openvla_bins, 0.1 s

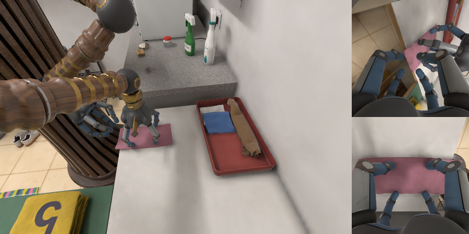R -142 74 729, 5 67 74, -77 -45 46, 114, tips 0 -67 179, 67 0 179, 0 67 179, -67 0 179. L -296 44 733, 75 56 34, 61 -80 -3, 53, tips 0 36 179, 37 0 179, 0 -36 179, -36 0 179. Base. Camera 1419, -5 -68 -74

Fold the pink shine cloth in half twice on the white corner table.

128 128 128 128 128 128 149 128 128 128 128 128 128 128 128 128 128 128 128 129 134 127 128 128 127 70 128 128 128 128 128 128 128 128 128 128 128 128 128 128 128
